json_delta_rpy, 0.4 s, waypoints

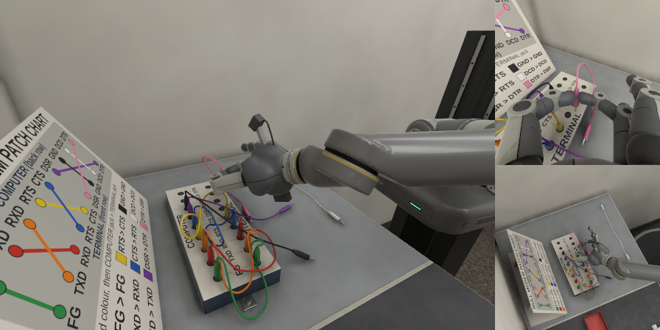R 671 9 943, 50 -76 -41, -83 -56 3, 3, tips 0 -16 159, 30 95 176, 0 11 161, -30 95 176. Base. Camera 766 480 1213, -26 -85 -46, -96 29 1

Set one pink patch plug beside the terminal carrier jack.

{"arm": {"position": {"x": 15.2, "y": -3.0, "z": -38.3}, "rotation": {"roll": -1.8, "pitch": -1.4, "yaw": 0.0}, "grip": 0.00, "thumb": {"thumb_x": 0.0, "thumb_y": 12.4, "thumb_z": -7.6}, "index": {"index_x": 0.0, "index_y": -0.2, "index_z": 0.1}, "middle": {"middle_x": 0.0, "middle_y": -18.6, "middle_z": -11.6}, "ring": {"ring_x": 0.0, "ring_y": -0.2, "ring_z": 0.1}}}
